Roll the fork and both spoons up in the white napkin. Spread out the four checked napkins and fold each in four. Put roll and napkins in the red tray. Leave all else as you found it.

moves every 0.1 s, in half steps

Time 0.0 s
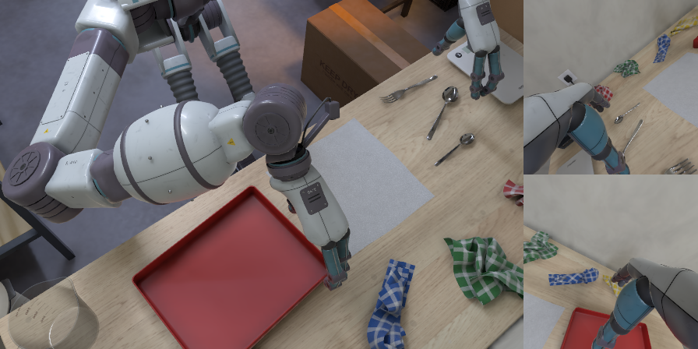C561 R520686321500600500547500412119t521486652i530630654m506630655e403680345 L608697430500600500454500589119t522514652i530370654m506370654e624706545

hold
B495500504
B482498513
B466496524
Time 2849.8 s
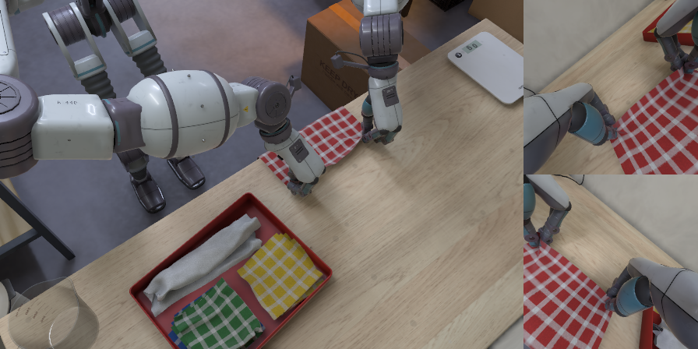C561 R518730373491599511571514431000t521555653i531567656m504559654e404633342 L563731406491599512457486589000t521451654i530438655m506441654e560654537

R548502434e514512505 L548502434
R548500434e519510508 L548502434
R548502436e517512508 L548502436
R546500438e523510510 L546500438
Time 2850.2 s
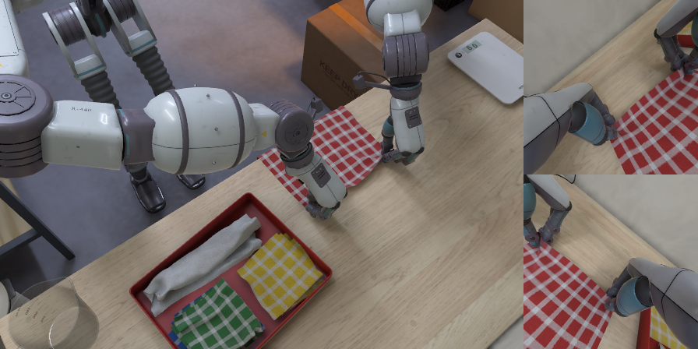C561 R528731360491599511571514431000t521555653i531567656m504559654e408635343 L573731392491599512457486589000t521451654i530438655m506441654e562655523

R544500440e521514510 L544500440
R541502444e521516510 L541502444
R541502446e525516512 L539502447
R537500451e525514512 L537502451500500498500
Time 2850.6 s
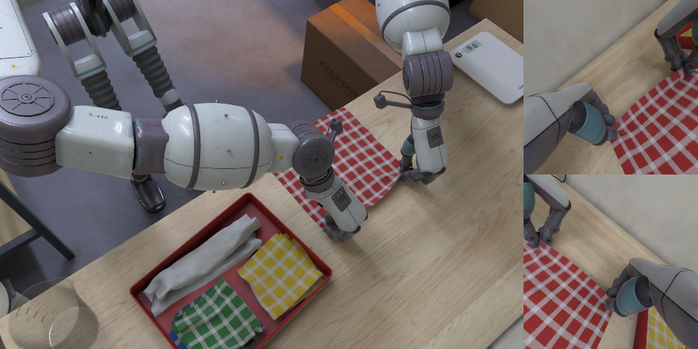C561 R537731347491599511571514431000t521555653i531567656m504559654e413639346 L582731380491599512457486589000t521451654i530438655m506441654e562657510

R534498455e523512512 L535500453
R530502459e521514512 L530502461
R527500464e521512512 L525500464
R523498470e515512509 L523498470
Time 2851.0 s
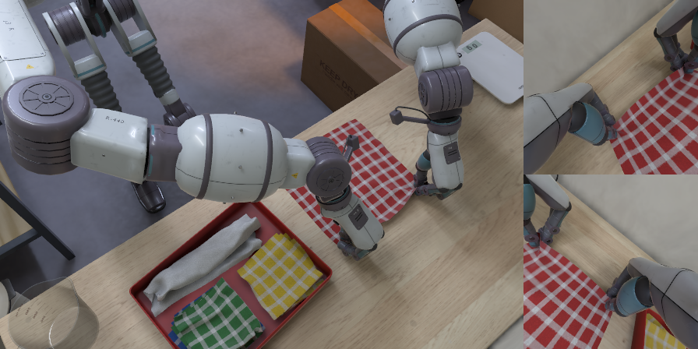C561 R543731339491599511571514431000t521555653i531567656m504559654e418641349 L588731372491599512457486589000t521451654i530438655m506441654e561658500

R516500477e513508507 L516500477
R509500487 L509500487
hold
L502498500
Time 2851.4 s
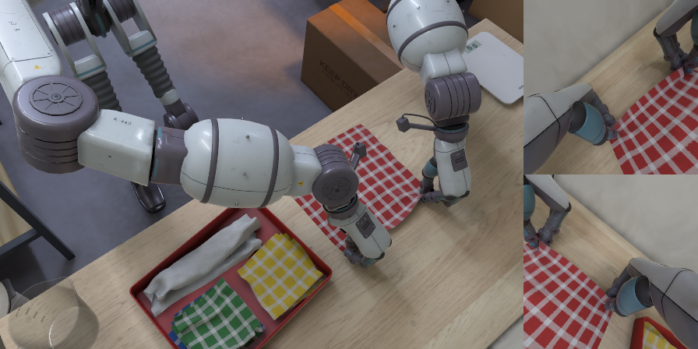C561 R546731335491599511571514431000t521555653i531567656m504559654e420643350 L591731367492599512457486589000t521451654i530438655m506441654e560658496

hold
hold
hold
hold
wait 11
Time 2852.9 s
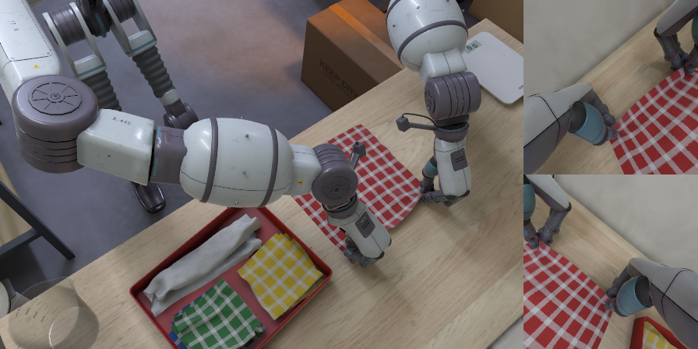C561 R546731335492599511571513431000t521555653i531567656m504559654e420642350 L591731367492599511457486589000t521451654i530438655m506441654e561658496

R497482506498500498500 L495480506498500498500
R493460511 L493460511496500498500
R486444519494502495500 L488442519494500495500
R481446526493502493500e475456488 L482444524492500495500
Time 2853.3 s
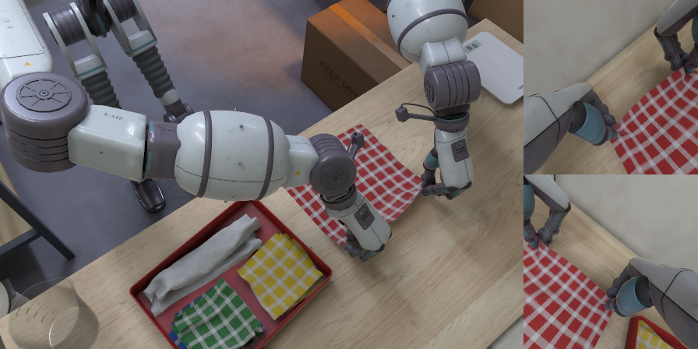C561 R545724337494599508571510431000t521555653i531567656m504559654e417638348 L590724369494599509457489590000t521451654i530438655m506441654e561656501

R477456530491500493500e471456487 L479454528491500493500
R475464532491500493500e469462487 L477466532489500493500
R470474539489500491500e469468487 L470474539487500491500
R468478545485500489500e467472487 L468478545485500489500
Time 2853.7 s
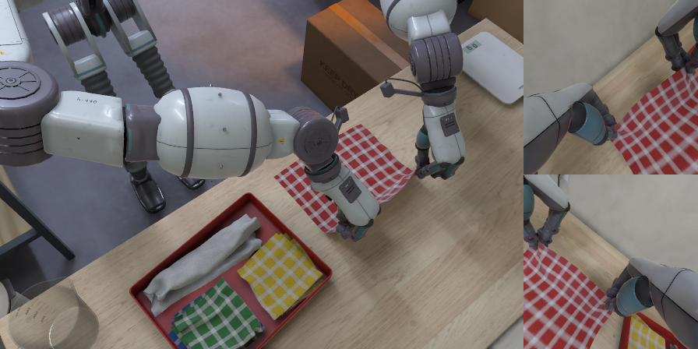C561 R540716344500600501572500430000t521555653i531567656m504559654e410630345 L585716376500600500456500590000t521451654i530438655m506441654e562653514

R465484549483500488500e471478489 L465484549483500488500
R461496551483500490500e479486492 L463496549483500488500
R465500549483500488500e484490495 L465500547483500488500
R463510547485500489500e488500495 L465510547483500488500
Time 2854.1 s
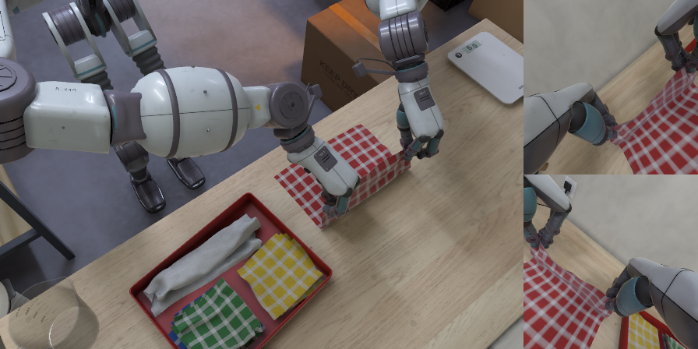C561 R533714354509599488571485431000t521555653i531566656m504559654e405626343 L578714386510599488457515589000t521451654i530438655m506441654e561654531

R465510547485500489500e490506495 L465510547483500488500
R465512549485500491500e498510498 L463514547485502491500
R465516547483500490500e504510500 L465514547485502491500
R466522545483500490500e508520501 L468522545485500489500
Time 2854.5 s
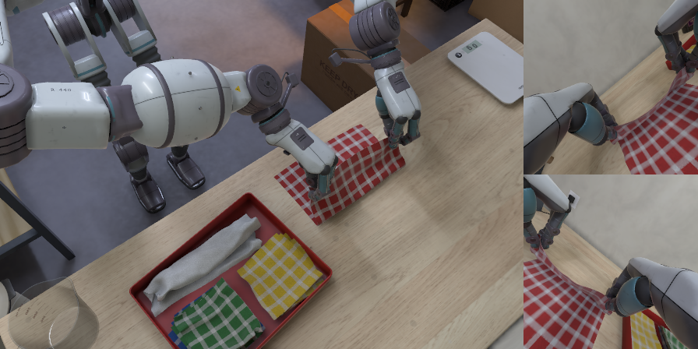C561 R526716363518596476569471434000t521555653i531566656m504559654e404628342 L571716395518595476459529586000t521451654i530438655m506441654e558655545

R468526543485500491500e510526501 L468526543485500489500
R470532541487502491500e516528503 L468532541485500491500
R470538539487502491500e520532506 L472536540485500491500
R472542540487500491500e523536508 L472542538487500491500
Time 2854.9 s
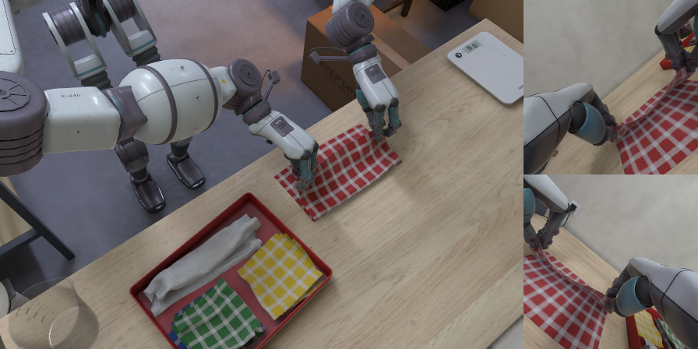C561 R520722372525591466566459437000t521555653i531566656m504559654e406633343 L565722403525590466461542582000t521451654i530439655m506441654e554657556

R475544536487500491500e523540508 L475544534489502491500
R479540528489500493500e523538510 L479540528491502493500
R488524517 L489524515
hold
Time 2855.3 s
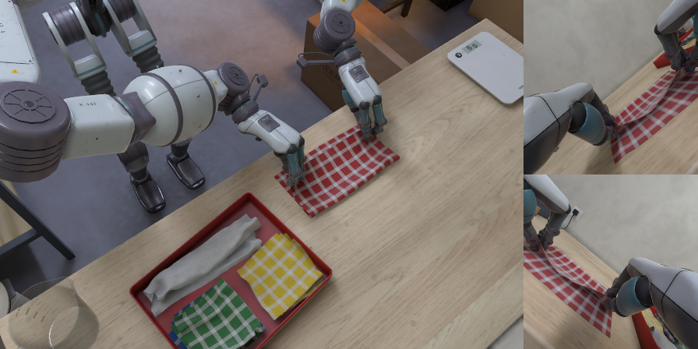C561 R516729378530587460564451441000t521555653i531566656m504559654e410640344 L561729409529587460464549579000t521451654i530439655m506441654e552658561

L500502500
R500502498
hold
hold
hold
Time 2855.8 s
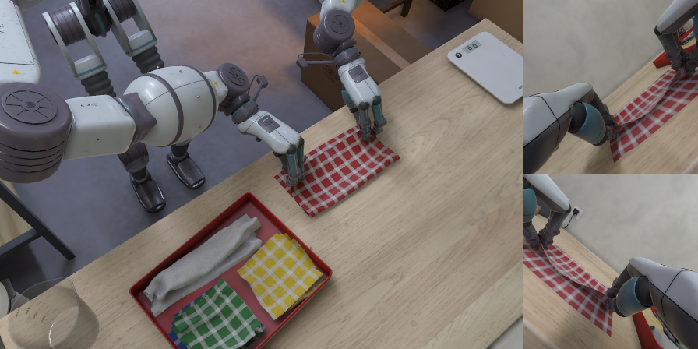C561 R516729377529587460564451441000t521555653i531566656m504559654e410640344 L561729409529587460464549580000t521451654i530439655m506441654e552658561

R498500502 L498500502
R495500506 L495498506
R493500509 L495498508
R493498511 L493500509
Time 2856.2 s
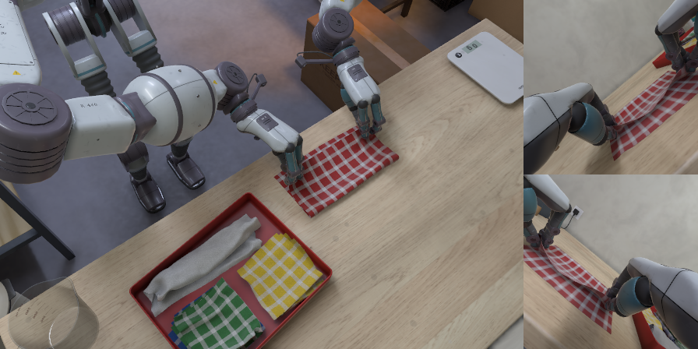C561 R515729379529587460564451441000t521555653i531566656m504559654e410641344 L560729410529587460464549580000t521451654i530439655m506441654e552658562

R491498511 L493500511
R491500511 L493500511
R493500509 L495498508
R495500508e508498505 L495500506
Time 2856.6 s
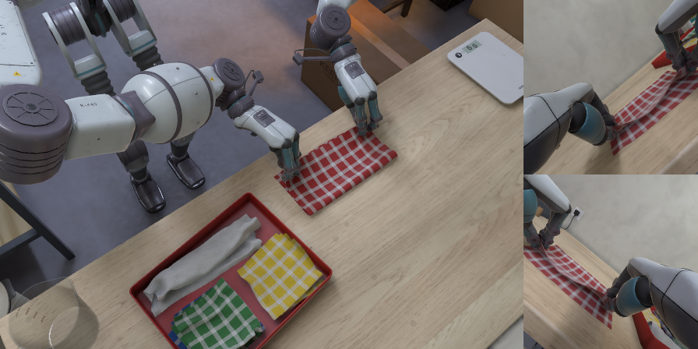C561 R513729381529587460564451441000t521555653i531566656m504559654e410642344 L559729412529587460464549579000t521451654i530439655m506441654e551657563

hold
hold
hold
Rt504532485i497473488m503491495 Li498523489
Rt503521491i498486495m502497497 Lt503475489i499513494m500502497
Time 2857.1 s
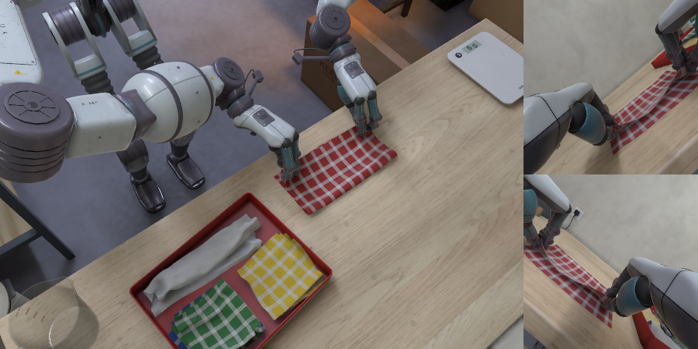C561 R513729381529587460564451441000t522555653i532566656m504559654e411641344 L559729412529587460464549580000t521451654i530439655m506441654e551657564

Rt501498498i499500498m502511500 L498500500t501497497i500495499m500489500
Rt500483500i499506498m501516500 Lt500511499i499485500m500484500
Rt500480500i499516500m501515500 Lt501515500i499482500m500484501
Rt501480501i499516499m501514501 Lt501515501i499484500m500486501
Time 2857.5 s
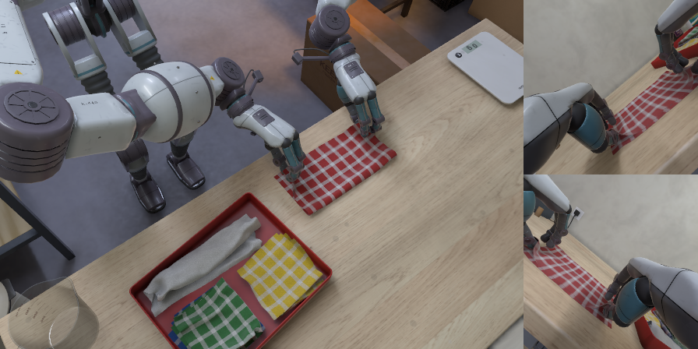C561 R513729381529587460564451441017t521539653i530577655m506575654e411641344 L558729412529587460464549580018t521461653i530422655m506424654e551657564

Rt500492501i499508500m500507501 Lt500506501i500494500m500493501
Rt500499500i500500499
Rt500503500 Lt500499500
R500500502t500502500 L500498502i500501500
R498500502
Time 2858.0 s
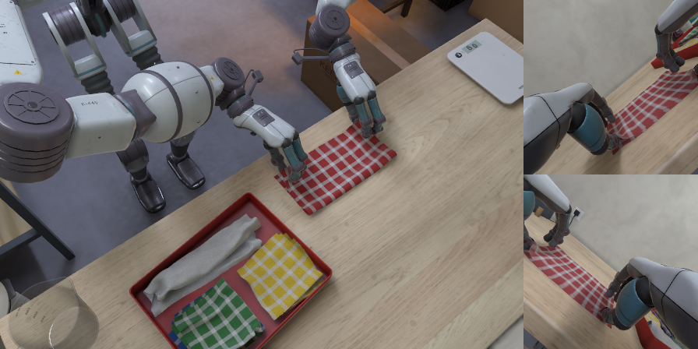C561 R513729381529587460564451441025t522535653i530581654m506581655e411641344 L558729412529587460464549580025t521465653i530419654m506419654e551657564

hold
R498500502
L498500502
R500498502
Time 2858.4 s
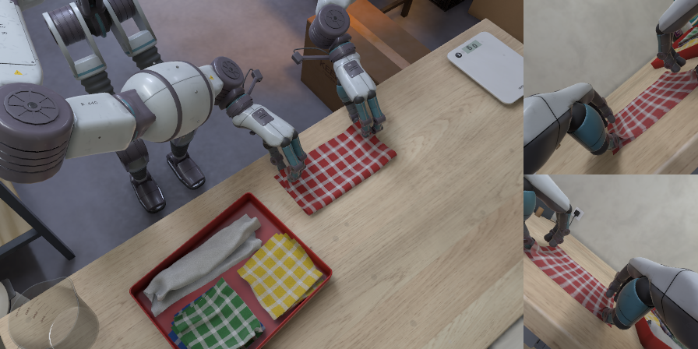C561 R512729382529587460564451441025t522535653i530580654m506581655e411641344 L558729413529587460464549580024t522464653i530420654m506419654e551657564

hold
hold
hold
R493500507 L495500508
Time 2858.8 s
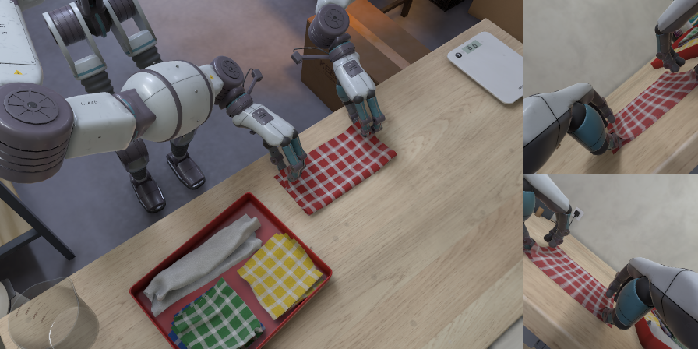C561 R512729382529587460564451441025t522535653i530580654m506581655e411641344 L558729413529587460464549580024t522464653i530420654m506419654e551657564

R488500517 L488498517
R484500525502500502500e506500503 L482498524502500500500
R481498526504500502500e504498502 L481498526504500502500
R479498526504500502500e504496502 L479500526506500505500
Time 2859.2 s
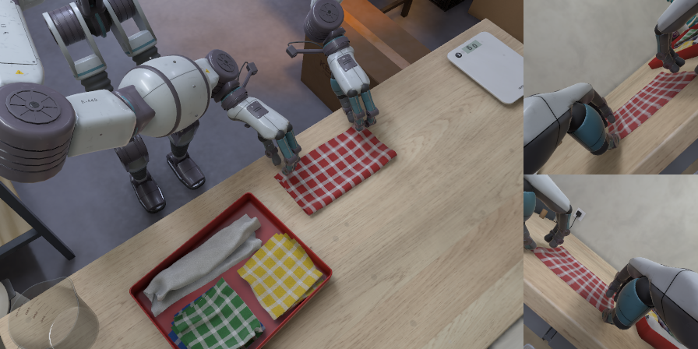C561 R509728387529588462565453440025t522535653i530580654m506581655e411641345 L554728418528588461464547580024t522464653i530420654m506419654e549655568

R482498524506500505500 L482498524506500505500
R484498521505500507500 L484498521506500505500
R489494515508500505500 L491494515506500505500
R493484511509502507500 L493484511509500507500
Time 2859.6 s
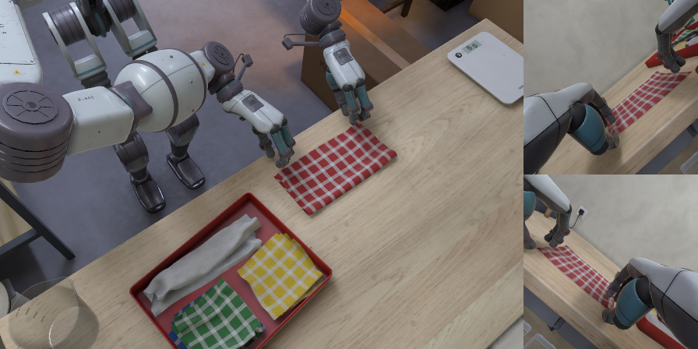C561 R506728391525590466566458438025t522535653i530580654m506581655e411641344 L551728422525590465462543582024t522464653i530420654m506419654e548652571

R495474508511500509500 L495472508511500509500
R496468504511500509500e484472495 L498468504511500509500
R498472502509500507500e486472495 L498474504509500507500
R500482502 L498482502
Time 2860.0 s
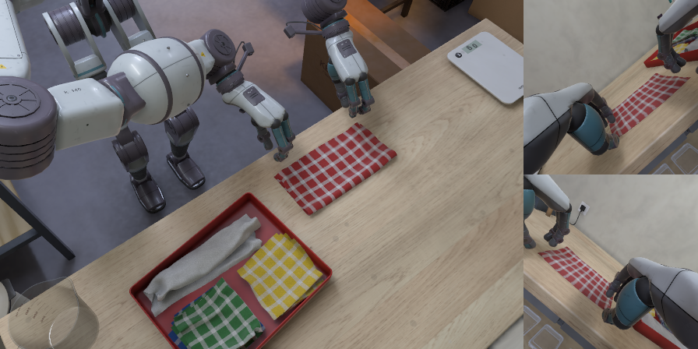C561 R505722392520594472568466435025t522535653i530580654m506581655e408636343 L550722424521594472460535585024t521464653i530420654m506419654e547650572

R500494500
hold
hold
hold
hold
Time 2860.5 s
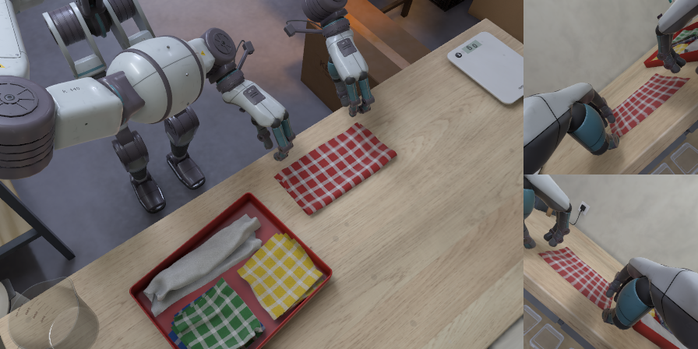C561 R505722392520594472568466435025t522535653i530580654m506581655e407636343 L550722424521594472460534585024t521464653i530420654m506419654e547650572

Re489530493
Re477560488
R500502500e473574487
Re475574492
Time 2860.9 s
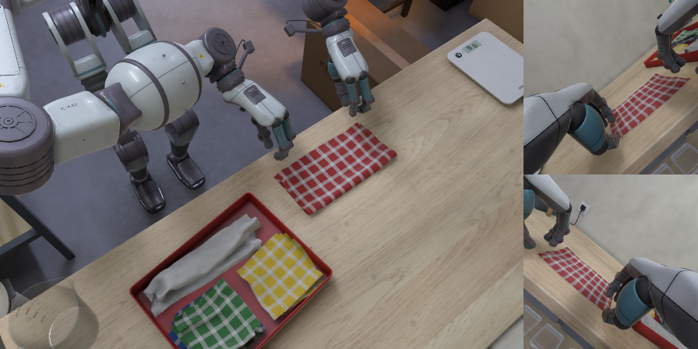C561 R505722393520594472568466435025t522535653i530580654m506581655e404645341 L550721424521594472460535585024t521464653i530420654m506419654e547649572

Re474576494
R500500500e474574496
Re476572500
Re476572502
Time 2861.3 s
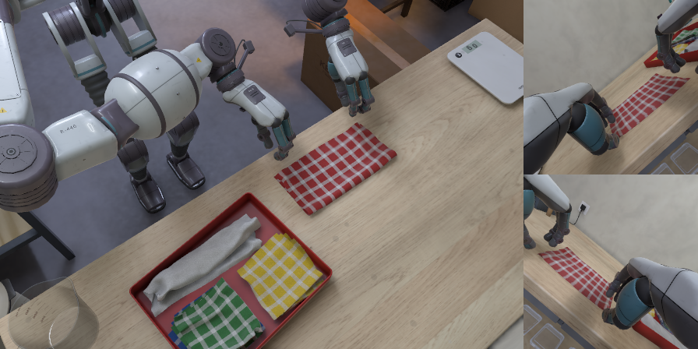C561 R505722393520594472568467435025t522535653i530580654m506581655e399660341 L550722424521594472460534585024t521464653i530420654m506419654e547649572

Re477572506
Re479574508
Re481572512
Re481572514
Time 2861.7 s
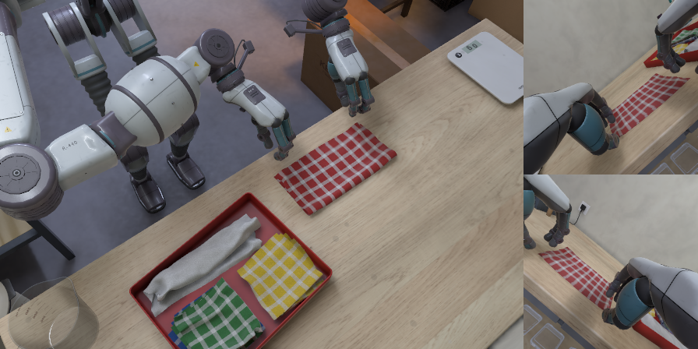C561 R505722393520594473568467435025t522535653i530580654m506581655e395676343 L550722424521594472460534585024t521464653i530420654m506419654e547650572

Re480568516
R502500496t500498500i500502500m500502500e482562516 L500500500502500500500t500503500i500497500m500498500
R509496487502494500500t500494500i500506500m500506500e478528504 L500498498504504502500t500506500i500494500m500494500
R516494475504486500500t500491500i500509500m500509500 L502494496504510502500t500509500i500491500m500491500
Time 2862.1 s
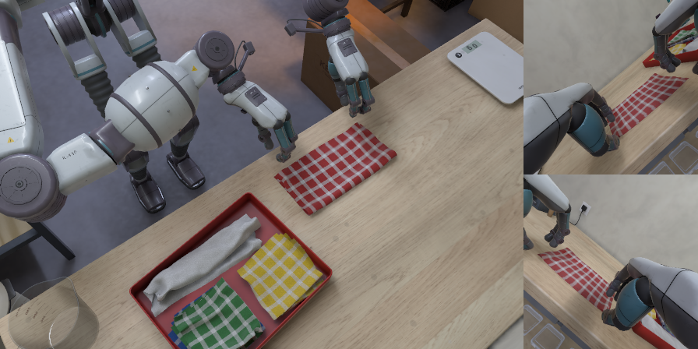C561 R506721391520594474570468437032t521532653i530584654m506585655e391687345 L550721423519594473462533586033t521468653i530415654m506415654e547649572

R525492466504480502500 L503490494504516504500
R530492463506476503500 L501492494506520505500
R534490457506474503500t500498500e466464477 L501490494506522505500t500502500
R535488453508470505500 L503490492508524505500
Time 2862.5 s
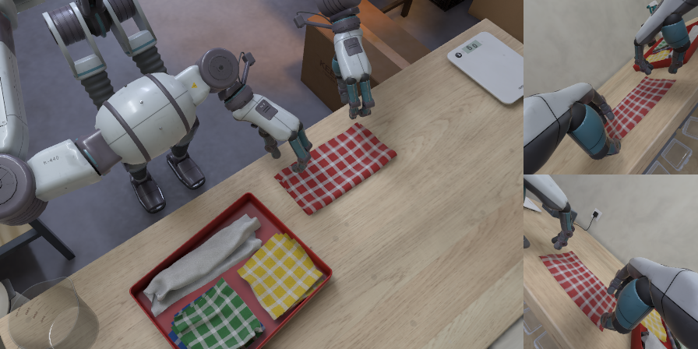C561 R512720383521596480581472449043t521526653i530590654m506590655e385681341 L550719422513596474474528592043t521474653i530410654m506410654e547648573

R537488451508468505500 L503488490508526505500
R539488451508466505500 L501488488508528505500
R539490451508466505500e483456484 L499488488508530505500
R539488453508464505500 L499492488510532505500
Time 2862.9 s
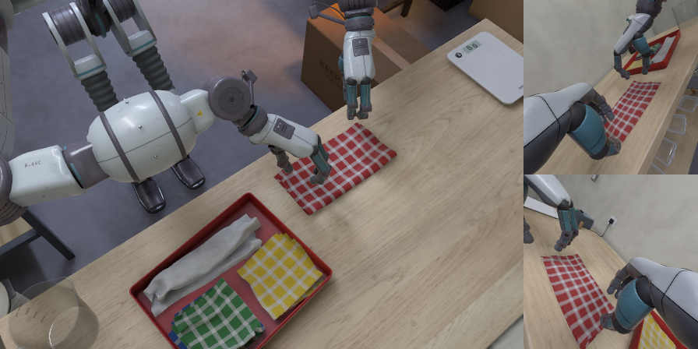C561 R520718373519598490593478469044t521526653i530590654m506590655e380673338 L550717420505597478494522597044t521474653i530410654m506410654e548648570

R536490459508464505500 L499492486510532505500
R533490465507466507500 L497494486508530505500
R531490471505466507500 L496494484508530503500
R526492478504466504500 L495496485508530501500
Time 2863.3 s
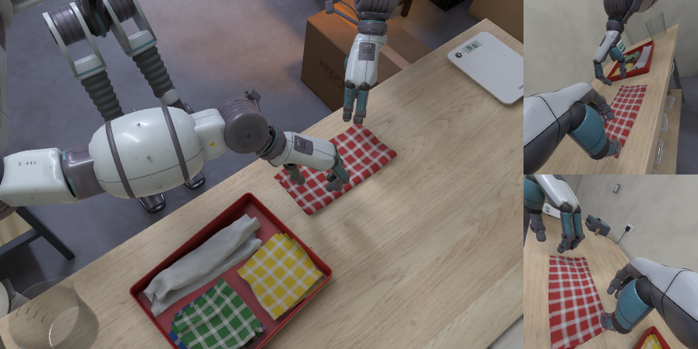C561 R527716367516599498598484492044t521526653i530590654m506590655e382664336 L549716417499599484515516597044t521474653i530410654m506410654e551650564

R521496488504468504500e520470500 L494496483508530501500
R518498498501470506500e526474502 L492498483508530501500
R521500508499470508500e536480505 L486500479506532499500e517506451
R527502515499468508500e543490510 L482504474506534497500
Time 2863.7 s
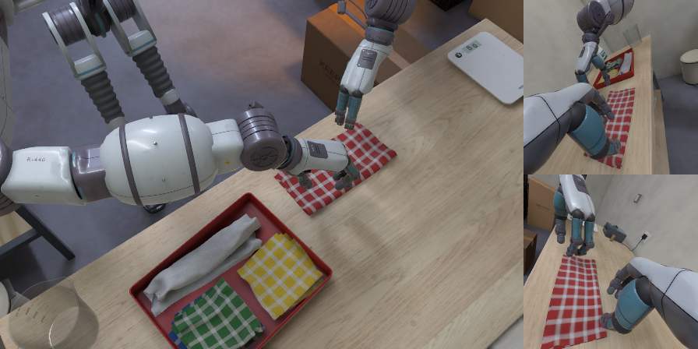C561 R531716367511599501598489515044t521526653i530590654m506590655e387659337 L546715413496599489538512592044t521474653i530410654m506410654e555652556

R534502521499466506500e555496515 L479504468509536495500
R540504526497466506500 L473508463508538497500
R546506528497466508500 L472508461508538497500
R545510530497466508500 L469508463507536495500
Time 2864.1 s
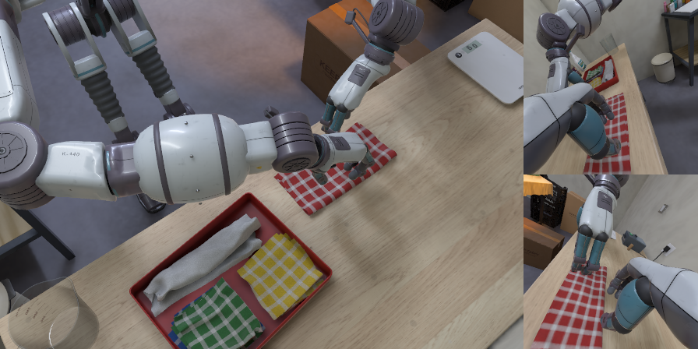C561 R539717372505600502592495539044t521526653i530590654m506590655e400659341 L541717406497600495562505579044t521474653i530410654m506410654e559656541

R543512530497468506500 L471508465507534495500
R540510528497472506500 L473512467506530497500
R536510525497476506500 L475514471506526497500
R528516521498482504500 L480516478504520496500
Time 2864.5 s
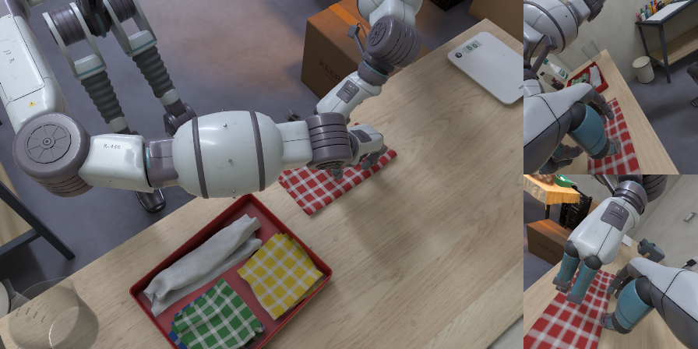C561 R547719378501600501582499557044t521526653i530590654m506590655e414662348 L535720400500600499577501564044t521474653i530410654m506410654e561659527

R519522514498490502500 L487520485502514498500e503504468
R509530507500494500500 L493530491
R504550502 L496550498500502500500
R500562500 L498562500
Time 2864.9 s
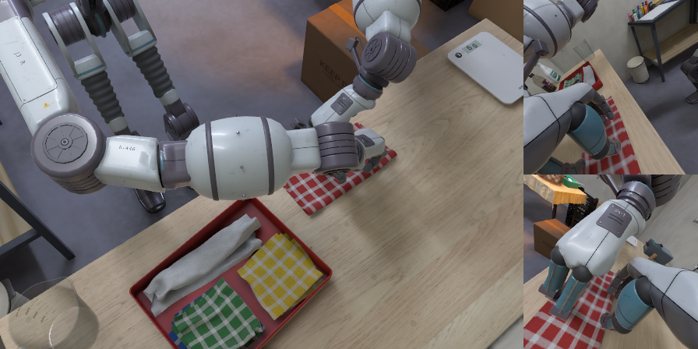C561 R549728379500600501580499560044t521526653i530590654m506590655e419667351 L534728399500600500580500560044t521474653i530410654m506410654e561662523

R500544500 L502544500
R500514500 L502516500
hold
hold
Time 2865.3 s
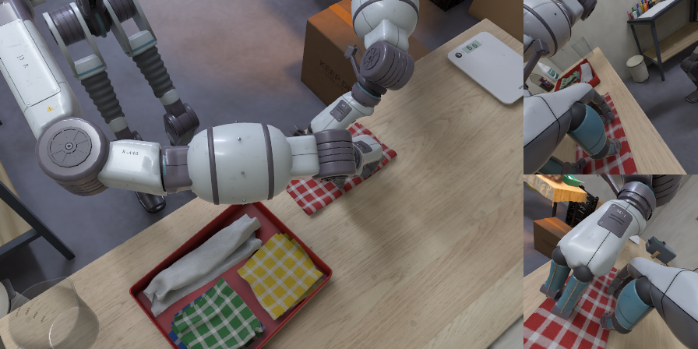C561 R549732379500600501580499560044t521526653i530590654m506590655e419670352 L534732399500600500580500560044t521474653i530410654m506410654e561664522

R500500500
hold
R502502498
hold
